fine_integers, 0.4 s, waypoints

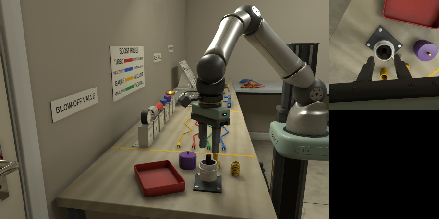R 419 -370 119, 0 0 -100, -71 -71 0, 40. Base. Camera 1146 -349 400, -95 -20 -23, -20 98 -1
41893,-37049,11922,29012,-12013,8,4038,0,0,0

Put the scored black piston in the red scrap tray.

41896,-37063,8647,29002,-12012,35,4038,-13,0,0
